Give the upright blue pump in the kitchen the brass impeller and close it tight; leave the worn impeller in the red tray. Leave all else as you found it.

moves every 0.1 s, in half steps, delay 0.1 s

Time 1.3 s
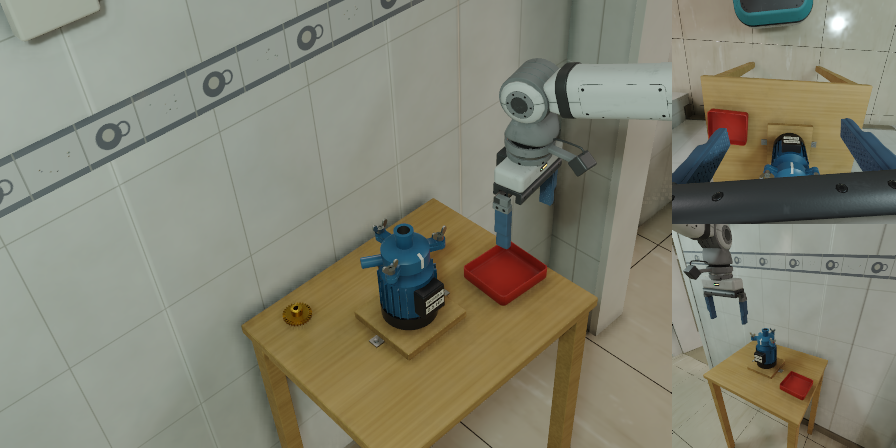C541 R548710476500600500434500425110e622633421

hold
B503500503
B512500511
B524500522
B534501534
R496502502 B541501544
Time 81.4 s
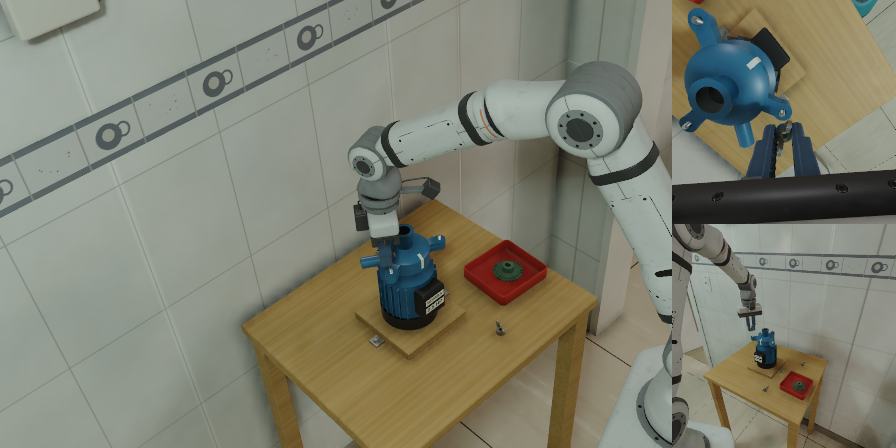C541 R493749502500600500508500400014e564647458

R501522502502498499500
R500508500
hold
hold
hold
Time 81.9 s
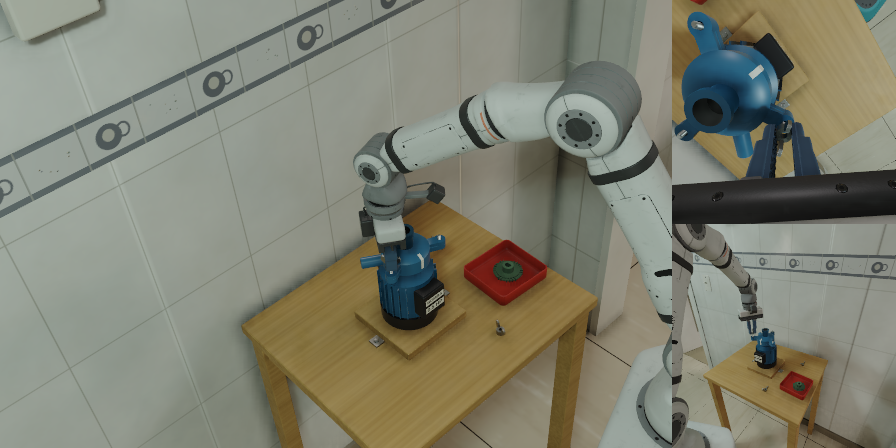C541 R495752502500600501512501401014e564647458

hold
R500508500
R500516500
R500520500
R500516500497502500500
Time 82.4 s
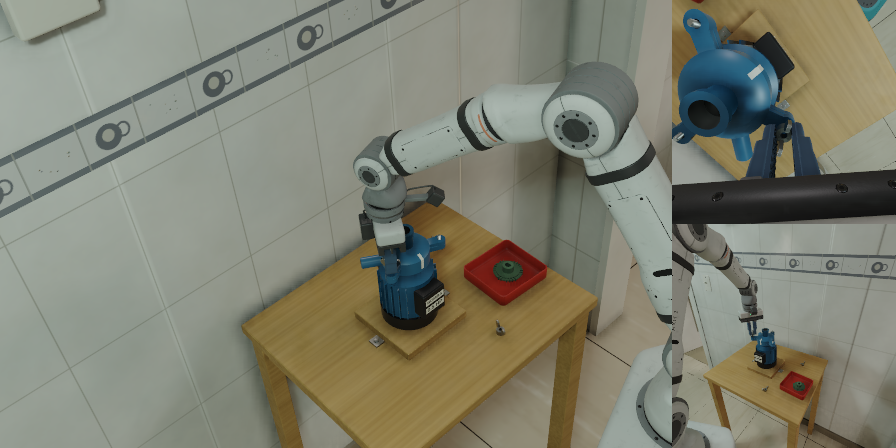C541 R495755503500600501512501401014e563648459

R500512500497514500500
R501506502500534500500
R501502502502568499500
R501502502500596500500
R501502502500612500500
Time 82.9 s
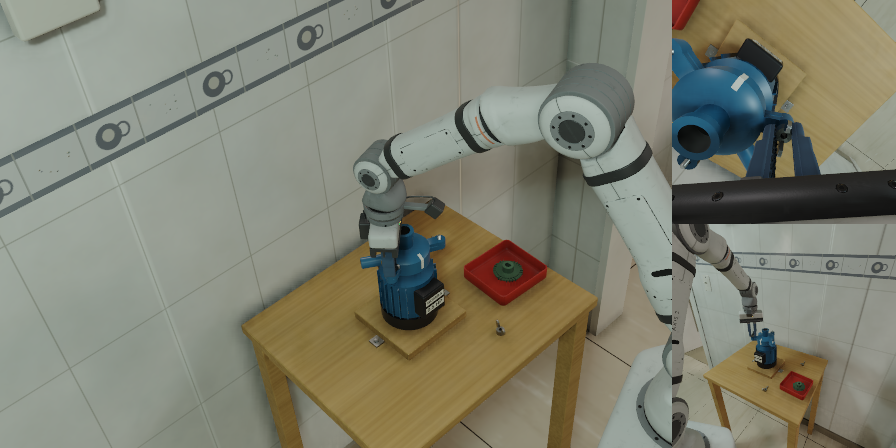C541 R495756502500600500486500401014e562648460

R501502502500614500500
R501502502500614500500
R501502502500608500500
R500502500500570500500
R500502500500528500500
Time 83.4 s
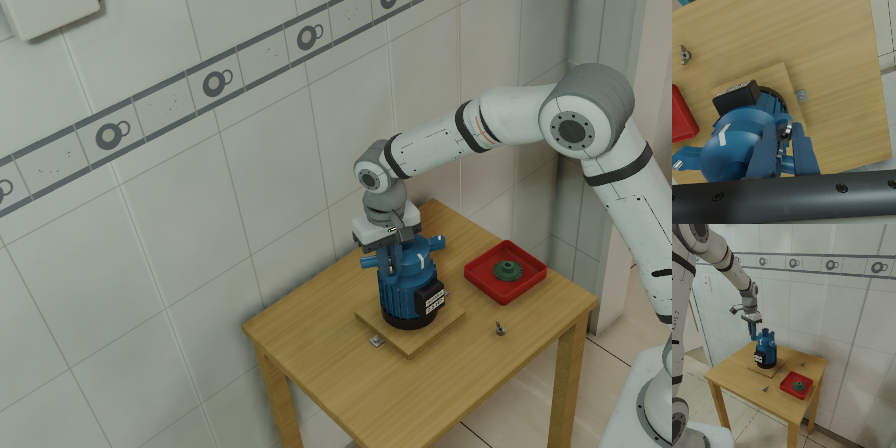C541 R495756503500600500407500464014e562648460

hold
hold
R500502500500500500510
hold
hold
hold
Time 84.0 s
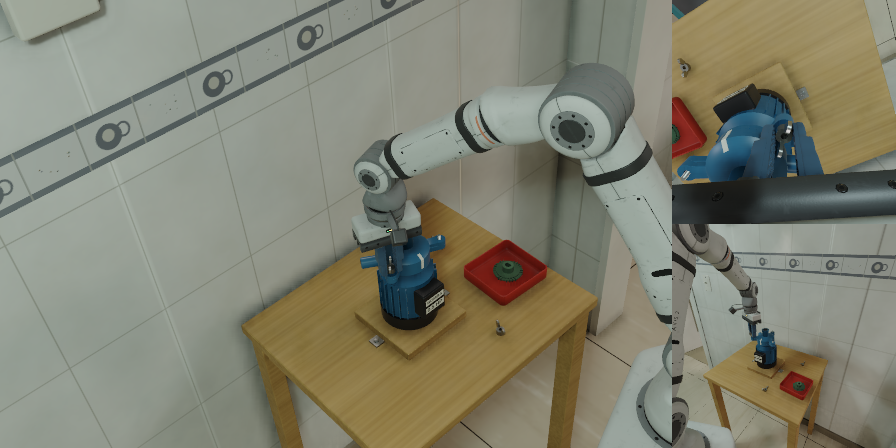C541 R495756503500600500405500468022e562648460

R500494500
R500470500
R497448500500500500476
R479458499
R460486501
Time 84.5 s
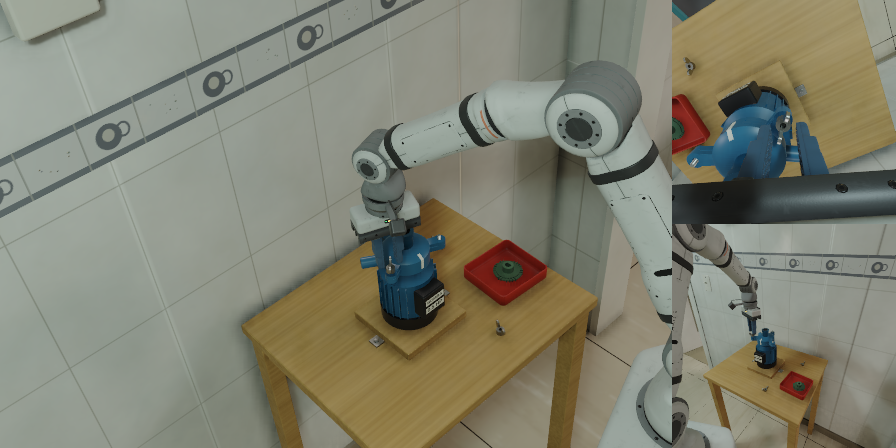C541 R495751503500600500405500469023e564647458

R466510502
R488516502
R502516499
R503516503
R512512521500494500500
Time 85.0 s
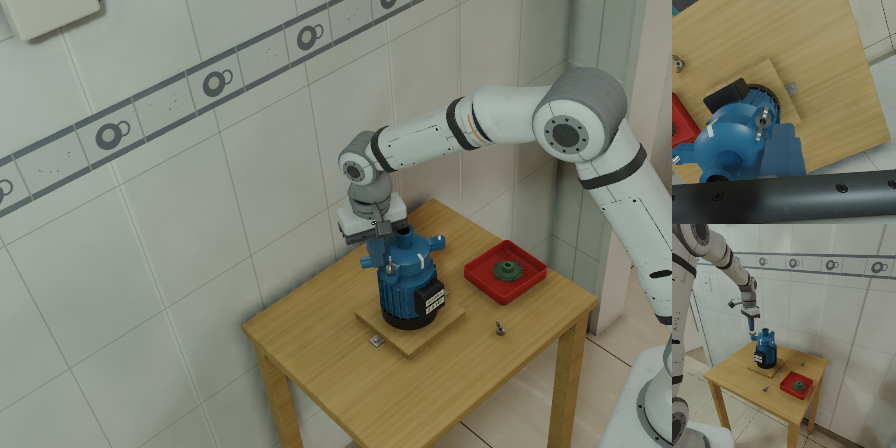C541 R489752503500600500405500469000e560649460

R527502537500486500500
R544498526500482500500
R551500503500482500500
R547500475500482500500
R532500456500482500500
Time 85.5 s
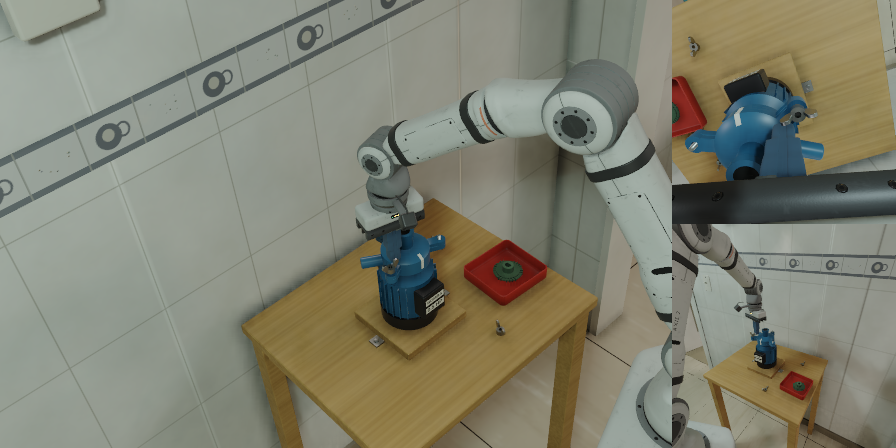C541 R498753507500600500410500457000e564648461

R503500446500482500500
R475500450500482500500
R453500474499482498500
R443500497499482498500
R453500525500484500500
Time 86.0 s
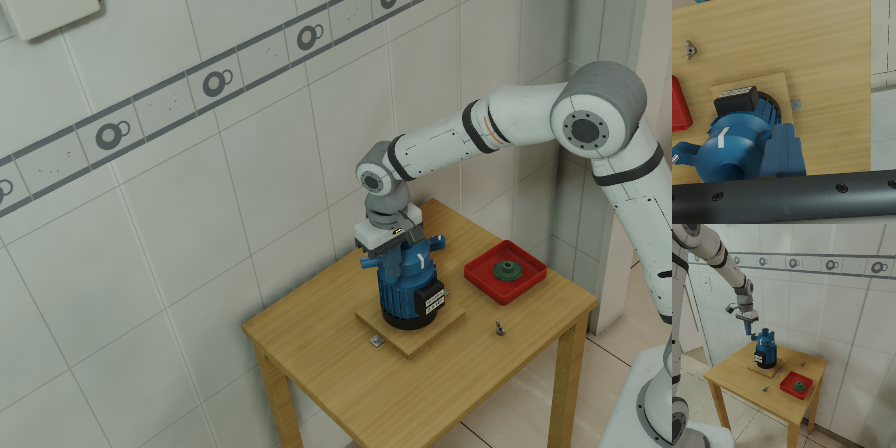C541 R495753497500600500418500442000e565646456

R474500547501484502500
R503500554501482502500
R528500547500482500500
R547498526500482500500
R555500502500482500500
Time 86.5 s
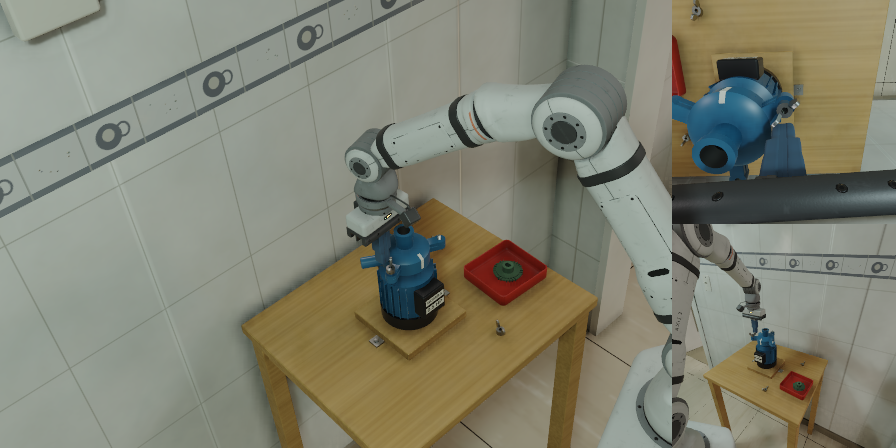C541 R493753508500600500428500430000e561650462

R546500471500482500500
R527500450500482500500
R497500446502482499500
R471500454500482500500
R450500476499482498500
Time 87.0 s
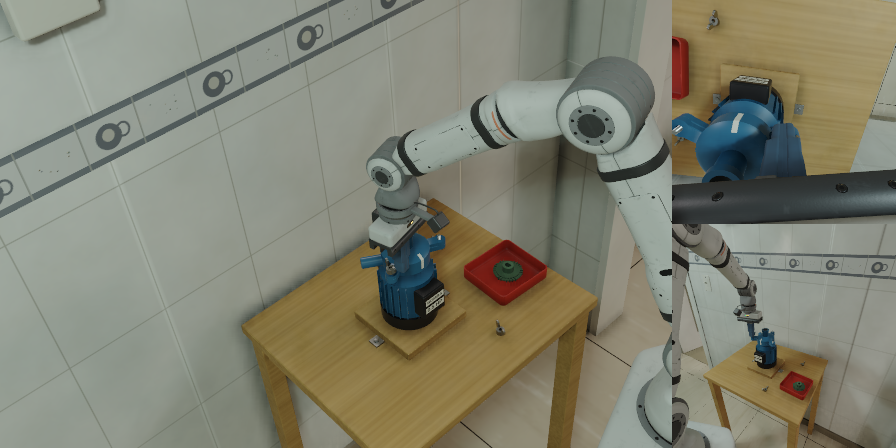C541 R500753500500600500440500420000e567645457

R446500503500482500500
R457500532500482500500
R476500550500482500500
R507500553500484500500
R531500545501484502500
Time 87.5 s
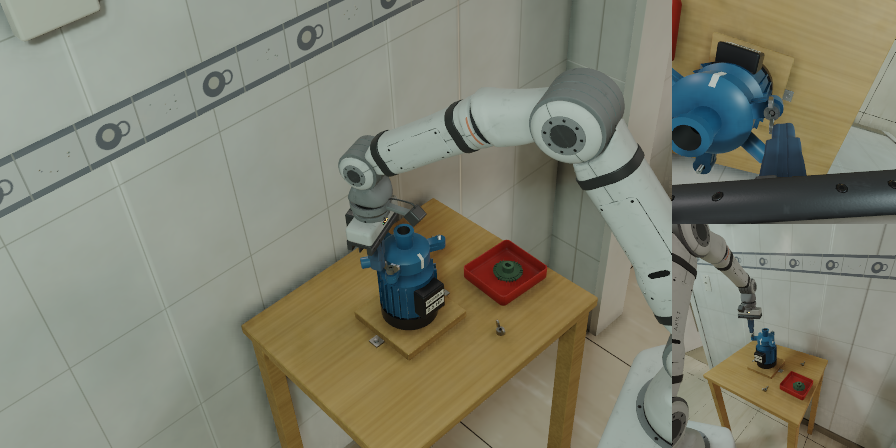C541 R490753504501600500455500411000e560650460

R550500521501482502500
R555500495500482500500
R544500465500482500500
R521498450500482500500
R491498448500482500500
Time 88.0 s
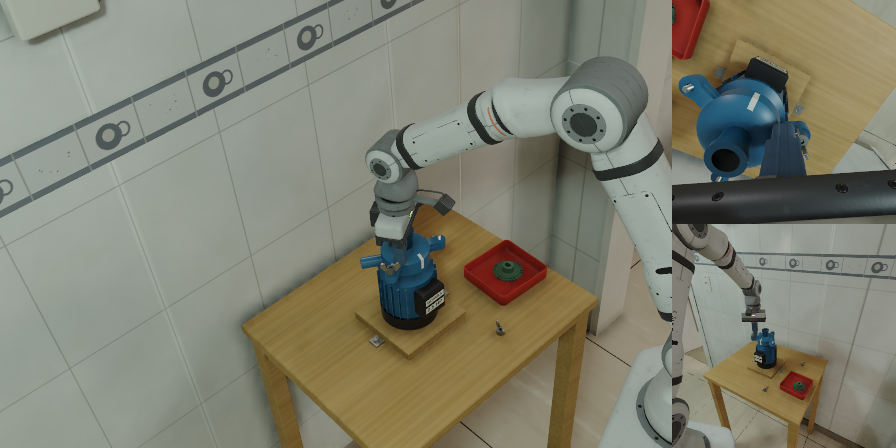C541 R501754504500600500470500405000e566646460

R468500457499482498500
R452500482499482498500
R448498506500484500500
R464486513500490500500
R490474510500496500524
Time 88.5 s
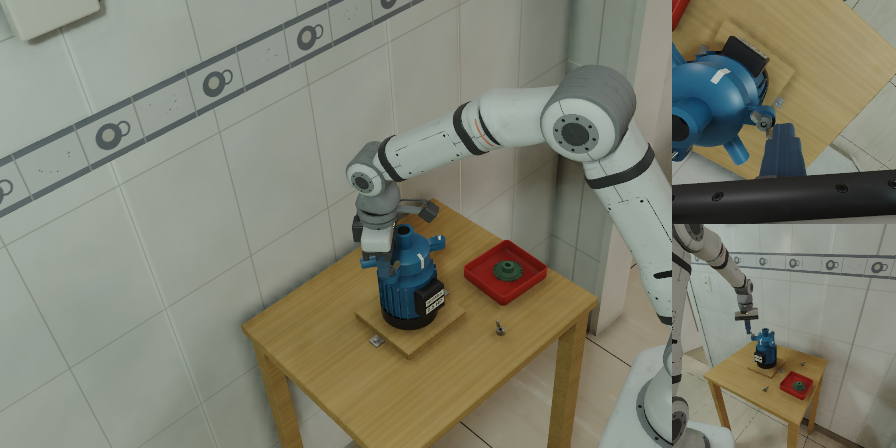C541 R493753498500600500484500401000e562647457

R518478516
R533490525
R525500521
hold
R500500500
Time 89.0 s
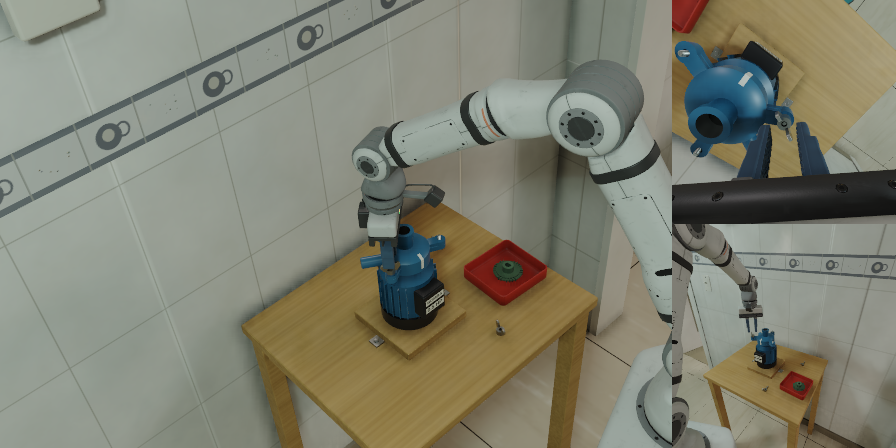C541 R495750503500600500485500401024e565647458

hold
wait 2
R500508500
R500520500
R500530500
R500534500
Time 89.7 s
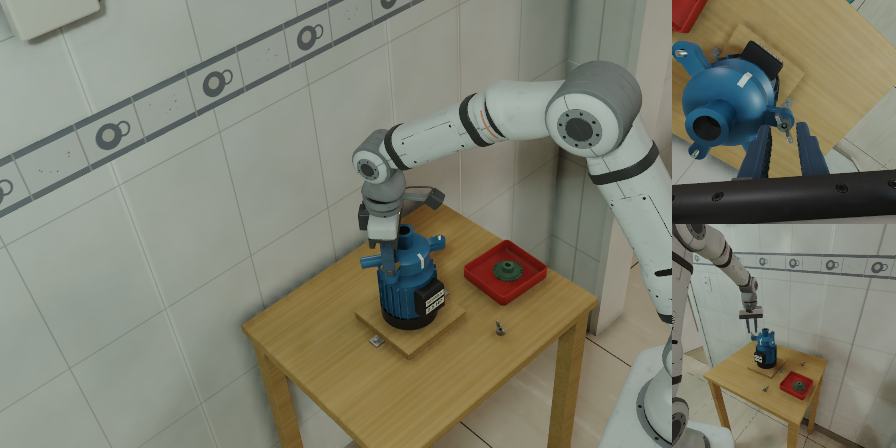C541 R495752503500600500485500401024e564647459

R500524500
hold
hold
R502500499501500502476
hold
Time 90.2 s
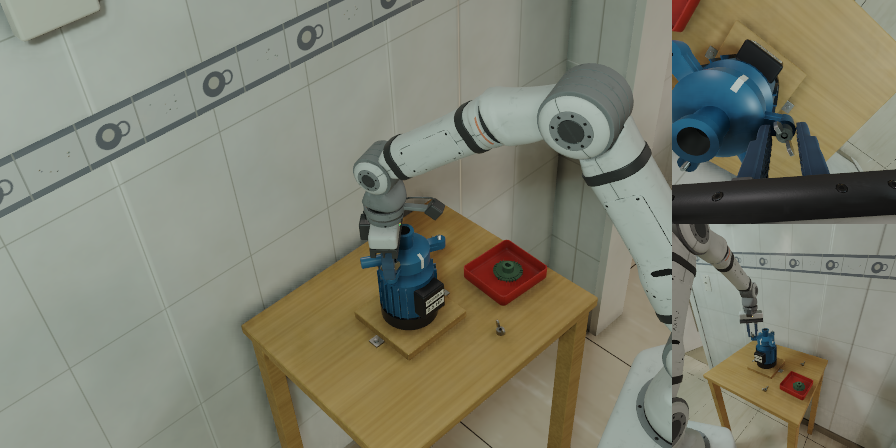C541 R495757502500600500485500401024e562648460

R500498500500500500500
hold
hold
hold
R500498500500508500500
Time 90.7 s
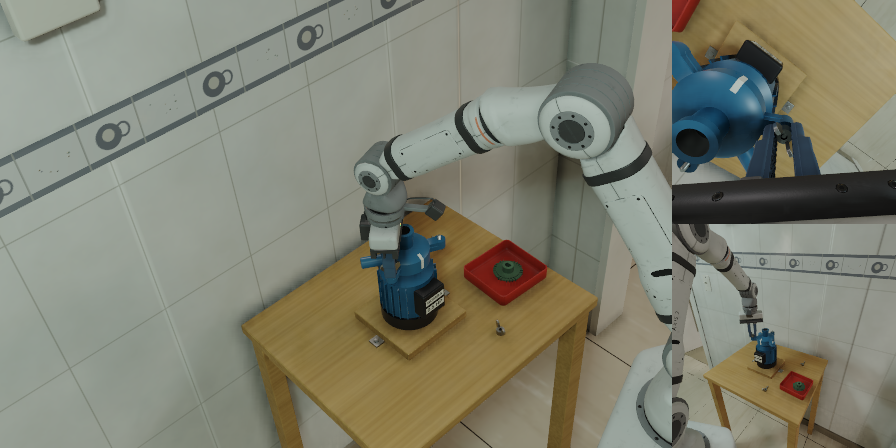C541 R495757502500600500485500401014e562648460

R500498500500524500500
R500498500500550500500
R500498500500584500500
R498498501500606500500
R498498501500612500500
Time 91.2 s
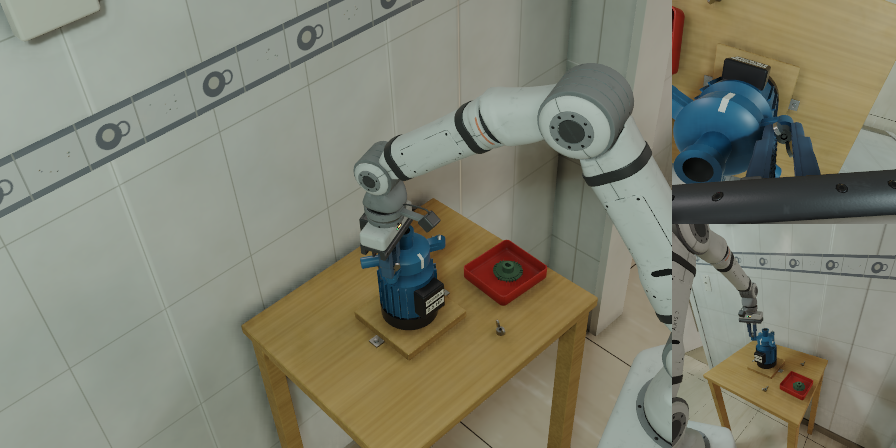C541 R495757502500600500443500418014e562648460

R500498500501614502500
R500498500501616502500
R500498500500592500500
R500498500498548501500
hold
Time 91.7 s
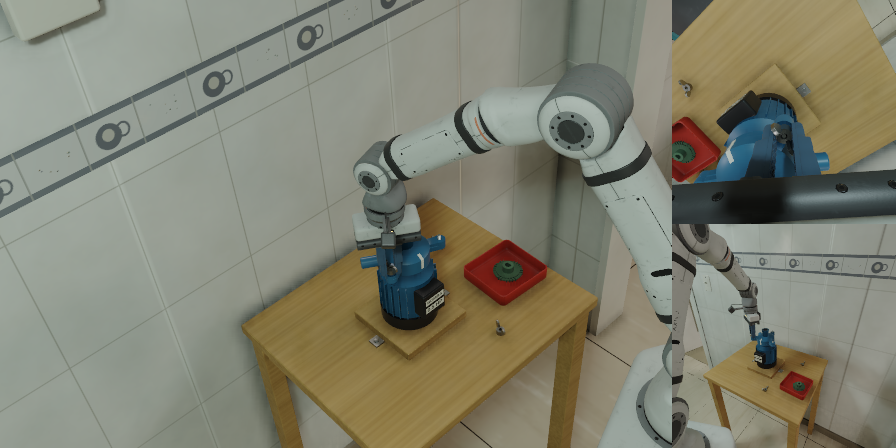C541 R495757502500600500400500491015e562648460

R500498500500508500500
hold
hold
hold
R500498500500504500510
hold
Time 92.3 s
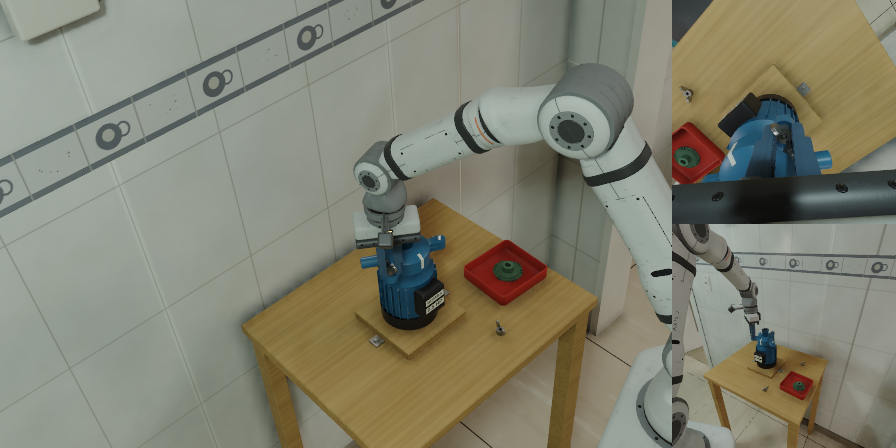C541 R495757502500600500400500494015e562648460

hold
hold
R501488502
R503466500
R504452505
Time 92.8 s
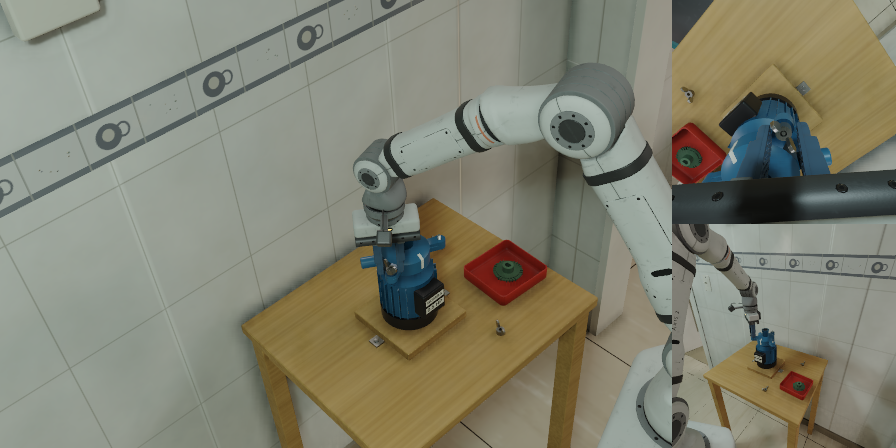C541 R495755503500600500400500495025e562648460

R507454515500496500500
R515466541500490500500
R526476571500486500500
R536486592500486500507
R539496602500486500500
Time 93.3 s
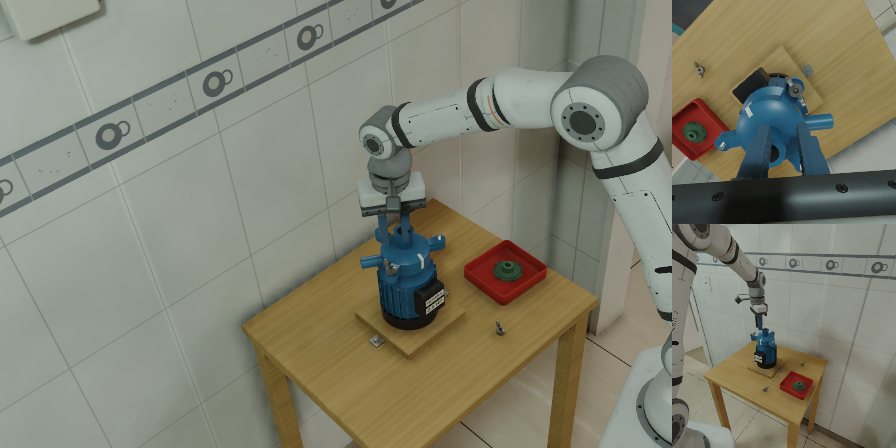C541 R499745513500600500401500488025e566647461

R538504598500486500500
R535506588502488499500
R531510580502488499500
R527512578502490499500
R530524581500488500500
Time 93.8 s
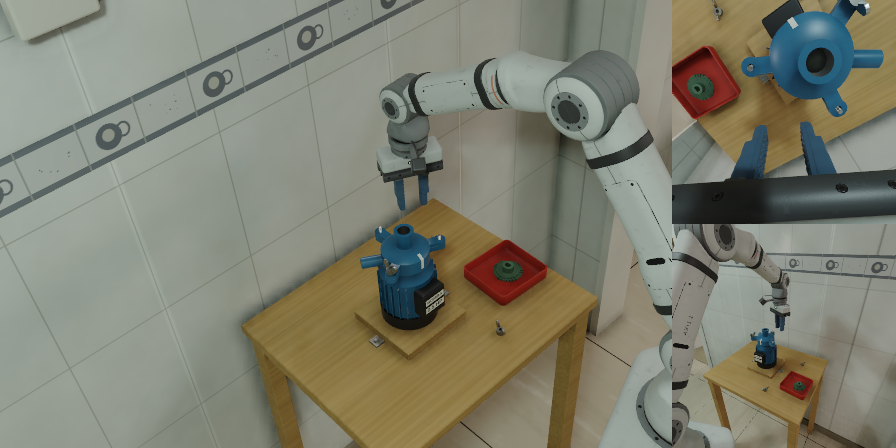C541 R508747537500600500403500476032e567652473

R533536586500486500500
R533552586501484502500
R528568580503482500500
R524582565502482499500
R519592552500482500500
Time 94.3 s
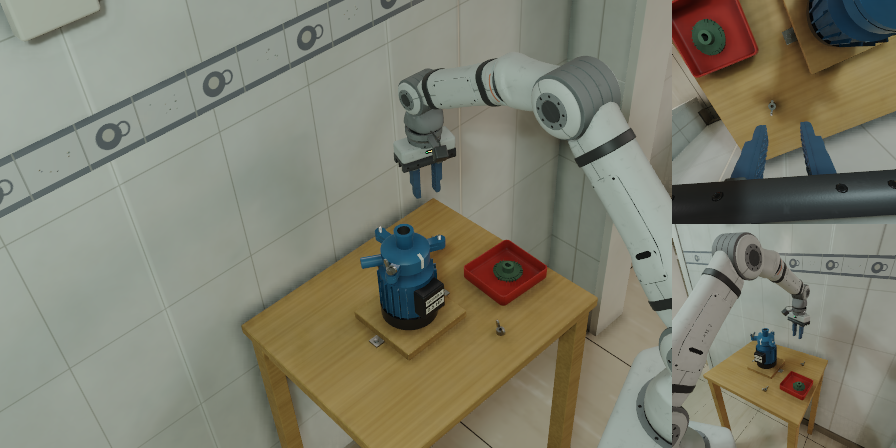C541 R515758557500600500407500464032e566662488

R513598538500484500500
R510604528501484502500
R507602518503486500500
R505594509502488499500
R503568503500490500500
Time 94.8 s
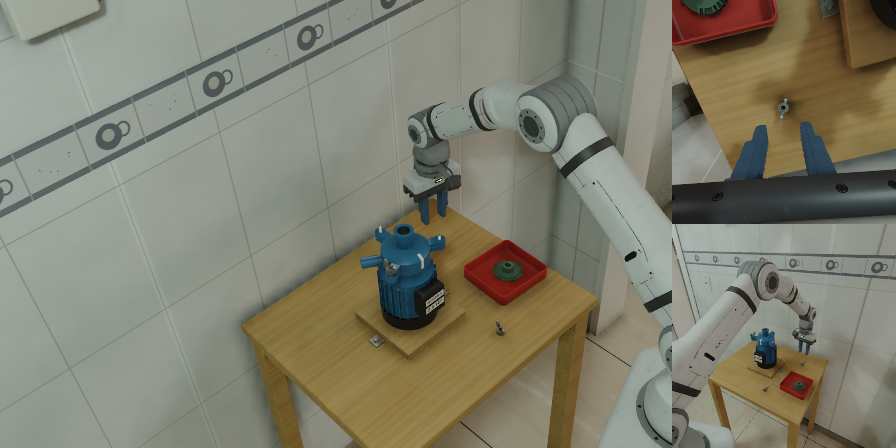C541 R519786567500600500413500450032e563676500

R500532500
R500506500
hold
hold
R500524500500498500500
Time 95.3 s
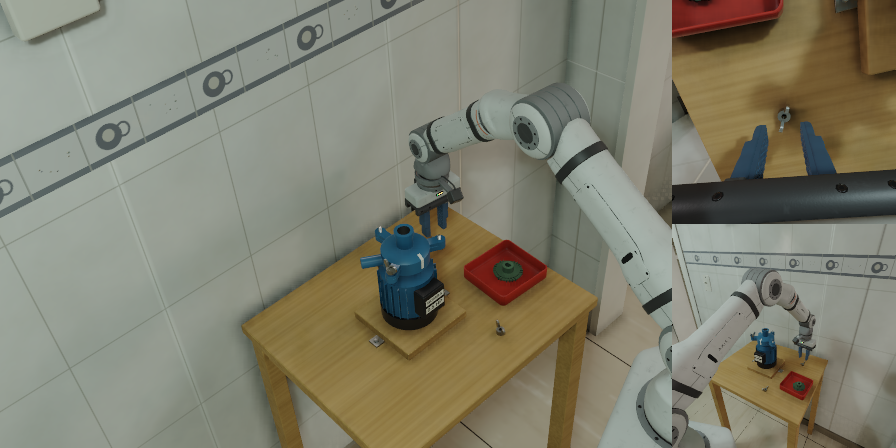C541 R519793567500600500415500447032e561681503

R500548500
R500560500500498500500
R500550500
R500528500
R500510500
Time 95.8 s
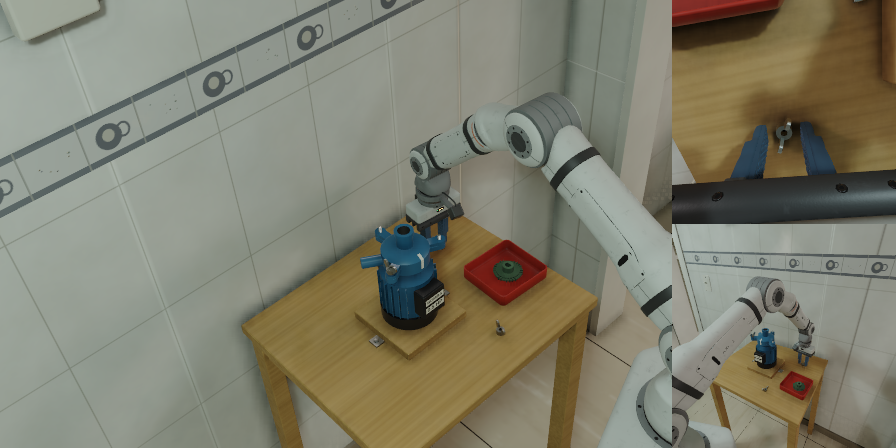C541 R519804567500600500416500446032e560687506

hold
R502498499500500500468
hold
R500500500
hold
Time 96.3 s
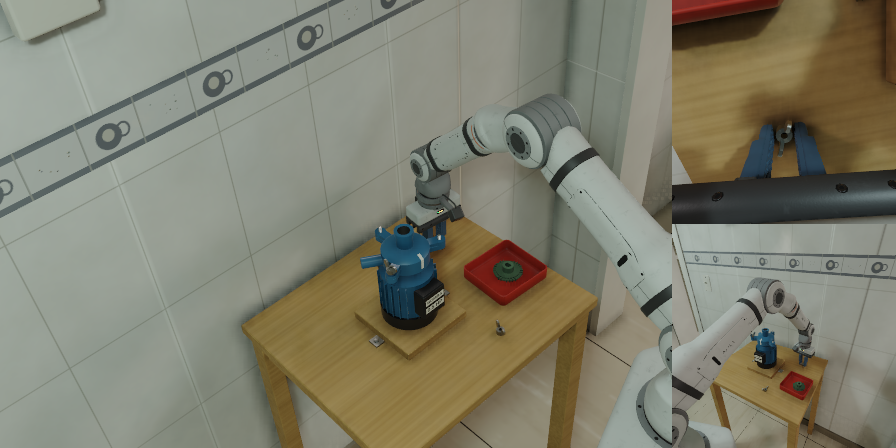C541 R519805567500600500416500446016e559688506

hold
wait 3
R500468500500494500500
R500434500500486500500
R502404499500476500500
R500394497500470500500
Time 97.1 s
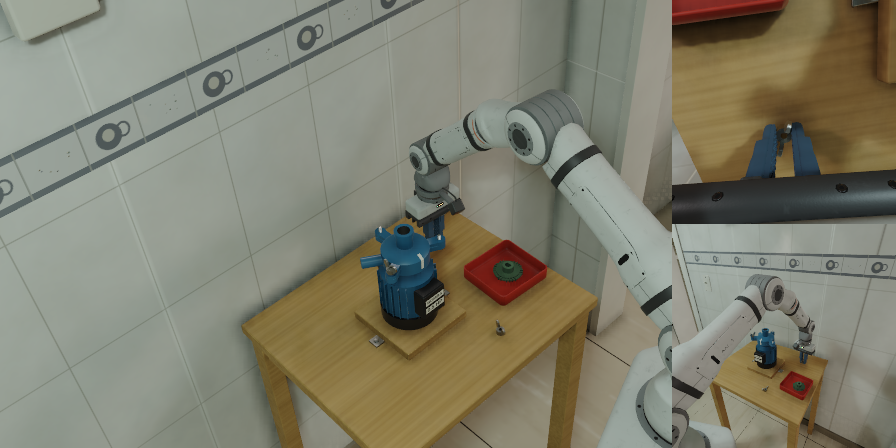C541 R519798567500600500419500442014e560684504

R494388489500466500500
R485392478500462500500
R471402461500462500500
R458416444499462498500
R448428432499464498500
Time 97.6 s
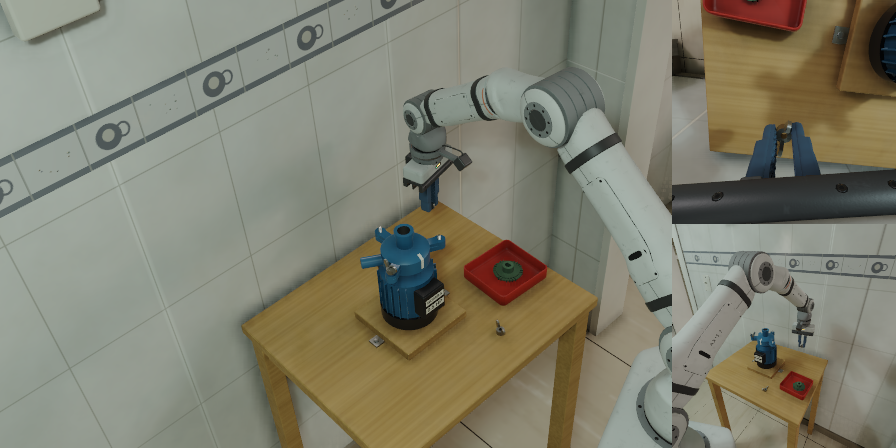C541 R516771563499600500441500420014e564669494

R444434427500464500500
R443438426500466500500
R443438426500466500500
R443442426500464500500
R447450427500464500500
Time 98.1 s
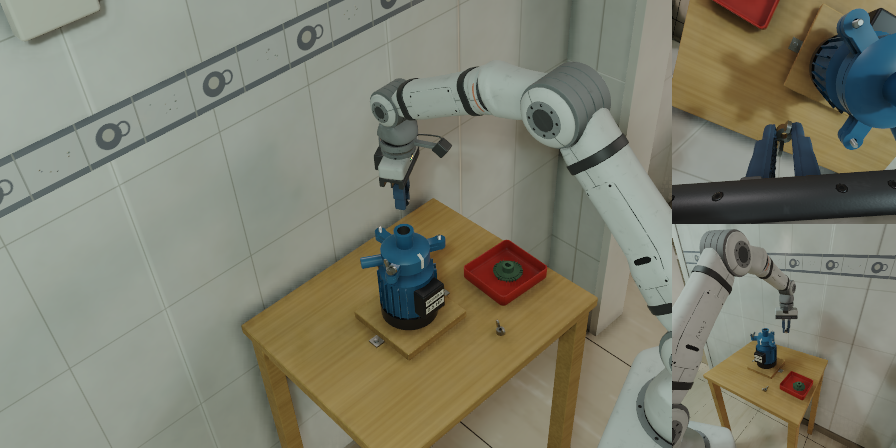C541 R501753544500600500469500405014e561660481

R455476441500466500500
R467506459497470500500
R484530480497480500500
R495536494500490500500
R502522499
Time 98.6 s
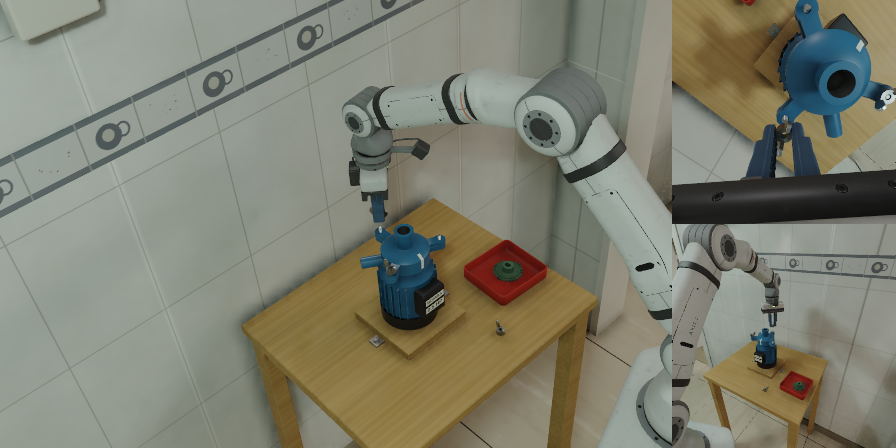C541 R491750531500600500497500400014e558658474

R500508500
hold
hold
R501506502
R501514502
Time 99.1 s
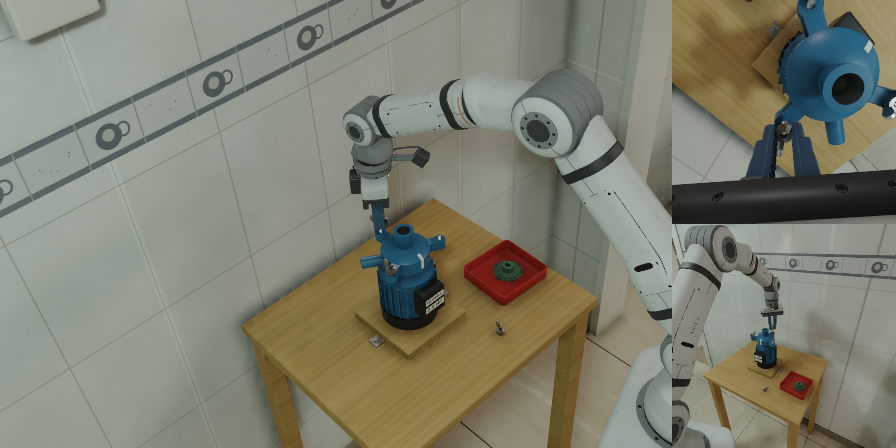C541 R491753531500600500498500400014e557658474

R500520500
R500518500500502500500
R500510500500516500500
R500506500500536500500
R500506500498568501500
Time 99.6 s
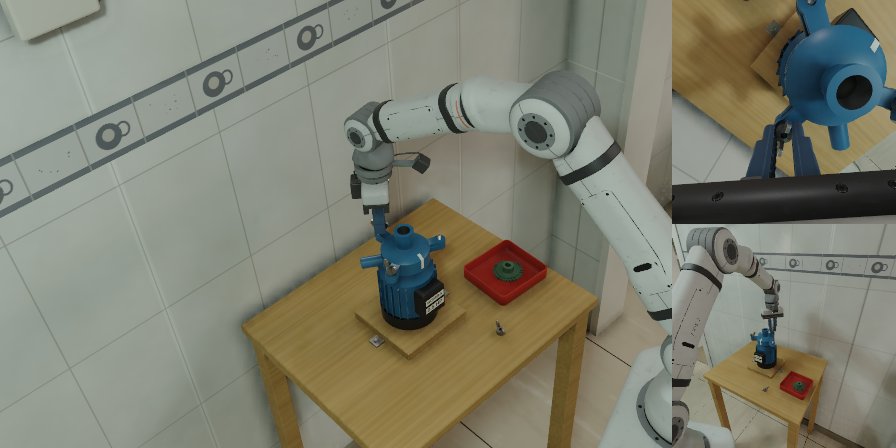C541 R491756531500600500494500400014e556659475

R500506500498596501500
R500506500500610500500
R500506500500614500500
R500506500500616500500
R500506500500608500500
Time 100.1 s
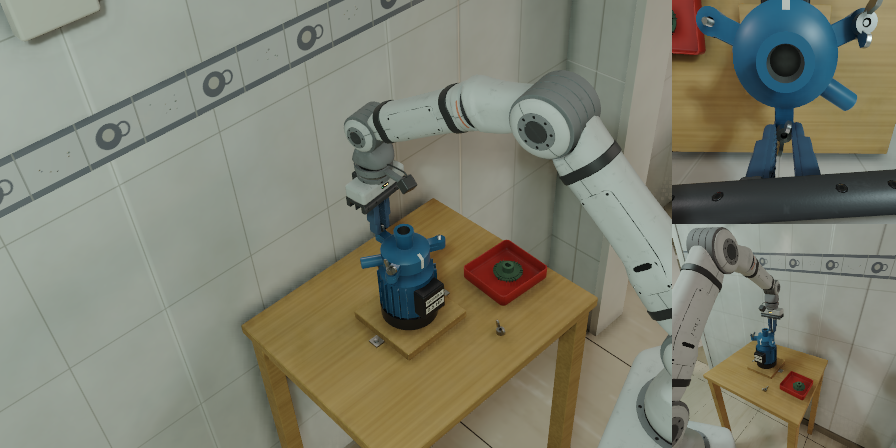C541 R491756531500600500423500436014e556659475

R500506500500570500500
hold
hold
hold
R500506500500502500510
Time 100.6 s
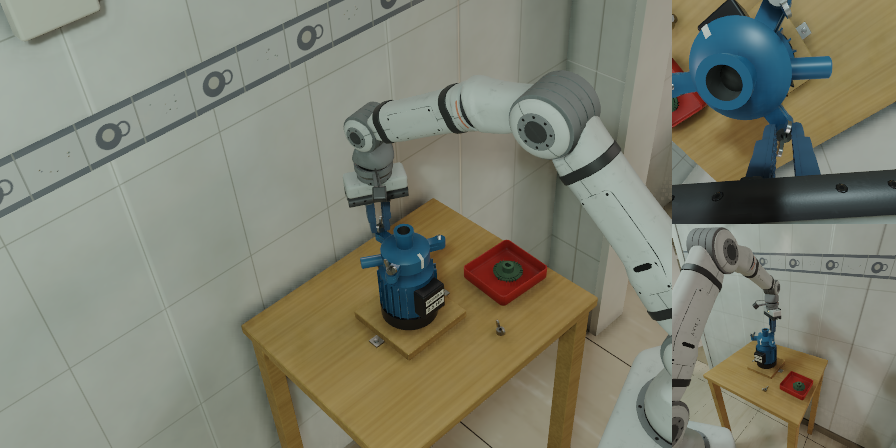C541 R491756531500600500402500482014e556659475

hold
hold
hold
R501482502
R501456502
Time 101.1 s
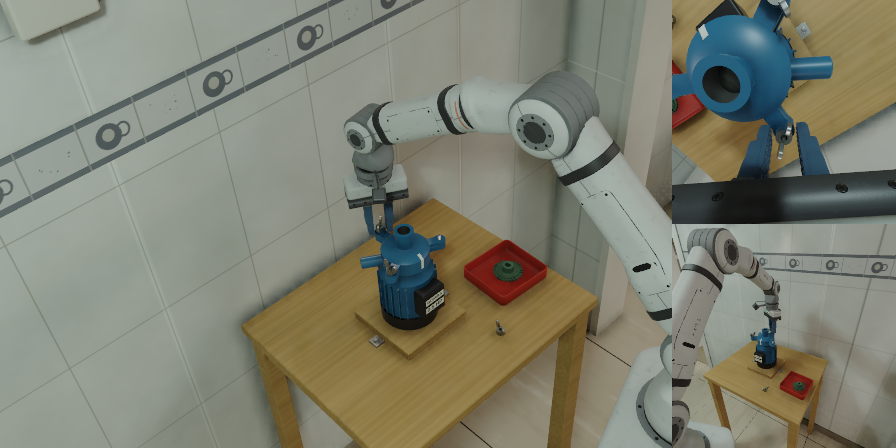C541 R491756531500600500401500483024e556659475

R488450502500500500476
R467470504
R459498507
R477514506
R497516503
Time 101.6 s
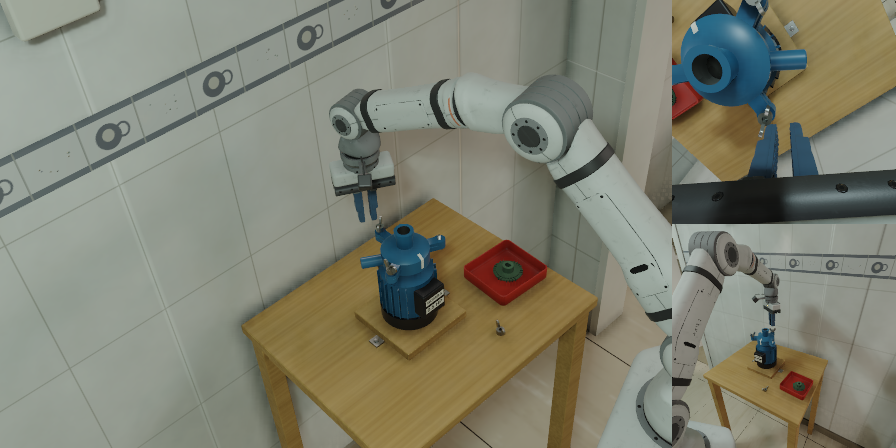C541 R485750532501600500401501483007e554661475

R503516500
R508514509500496500500
R523508528500488500500
R541500529500484500500
R552500510500482500500
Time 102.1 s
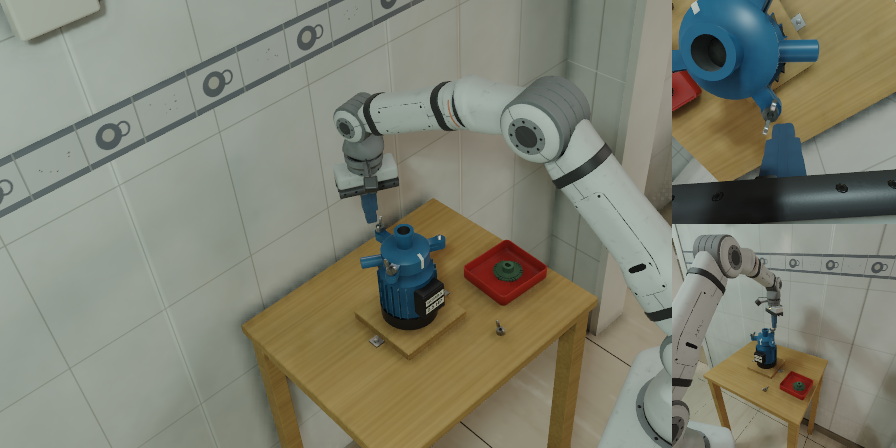C541 R489753536500600500403500478000e554662477

R549500481500482500500
R536500458500482500500
R510498448500482500500
R483498447500482500500
R457500465500482500500
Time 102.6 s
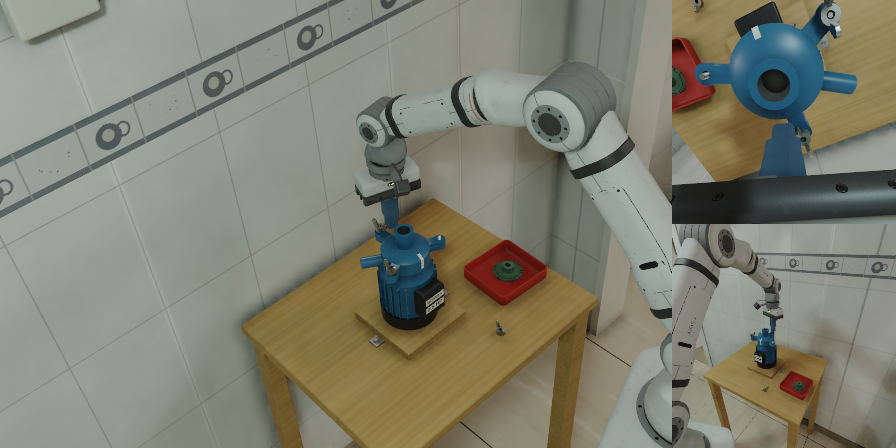C541 R496753528500600500408500462000e560655473

R446502490499482498500
R448500519500482500500
R467500545498482501500
R494500553498482501500
R521500552500482500500
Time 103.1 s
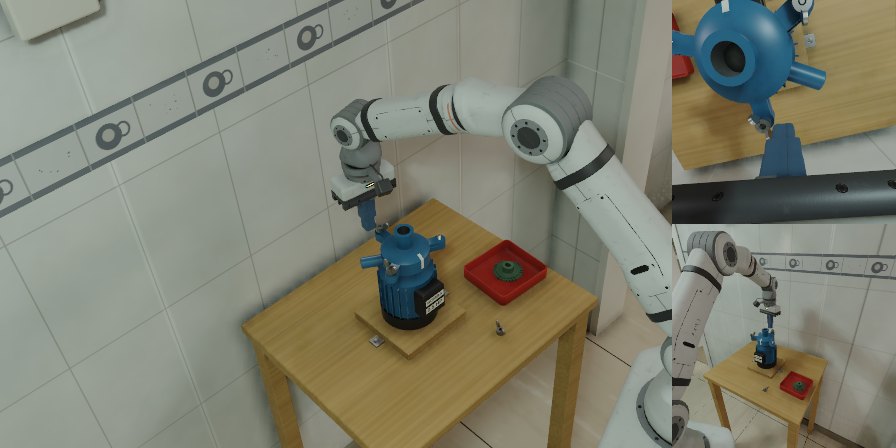C541 R486753531500600500415500447000e554661475

R544500532501482502500
R557500508501482502500
R551500477500482500500
R530498455502482499500
R503500446502482499500
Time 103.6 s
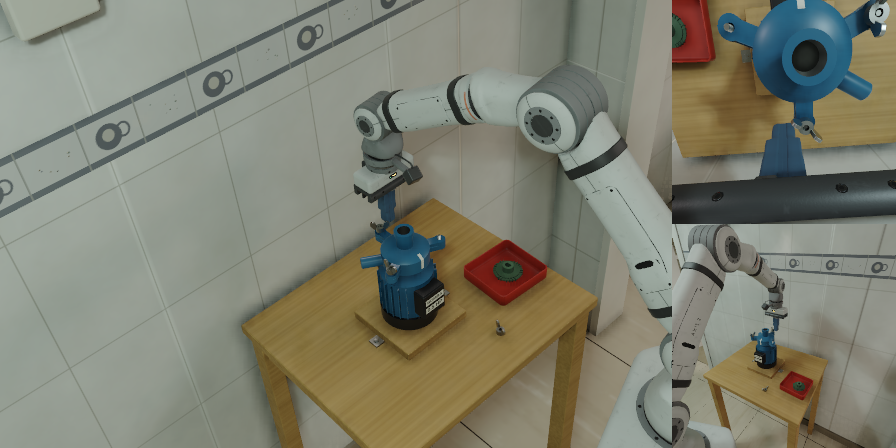C541 R496753533500600500425500434000e559658476

R475500450500482500500
R456500468499482498500
R447500494499482498500
R453500525500482500500
R469500548498482501500
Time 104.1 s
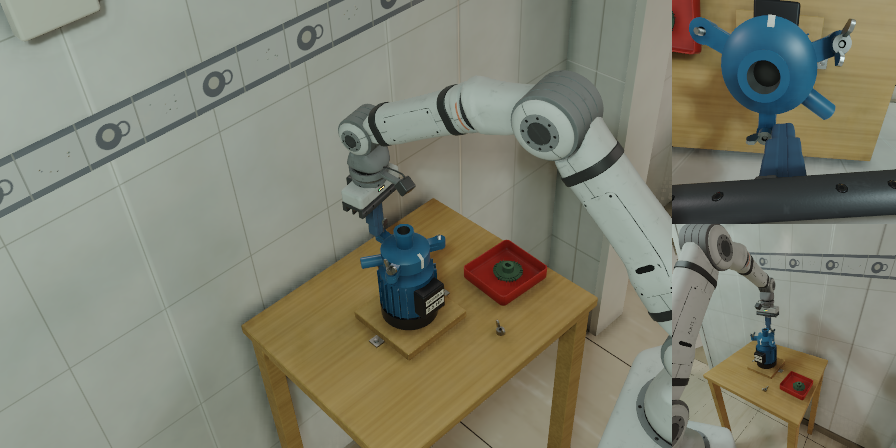C541 R488753526501600500437501422000e556657472

R497500554498482501500
R528500547501482502500
R548500528501482502500
R555500502500482500500
R546500474500482500500
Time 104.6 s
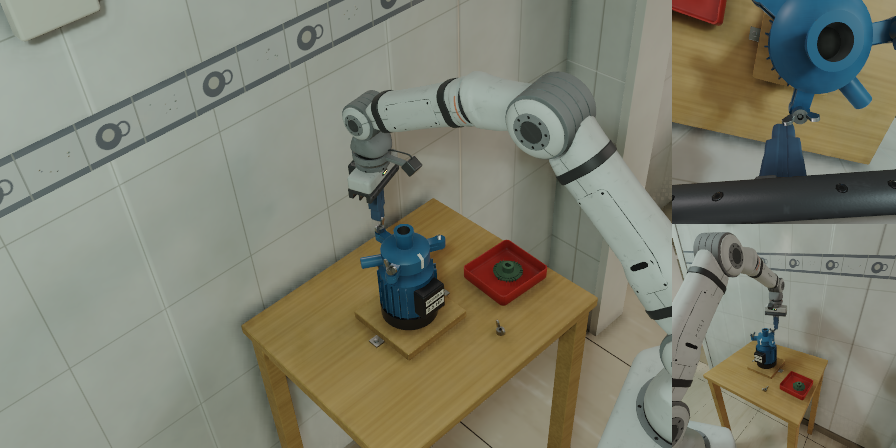C541 R491754536500600500449500414000e556661478

R529500453502482499500
R501498448502482499500
R472500453500482500500
R455500472499482498500
R447500501499482498500
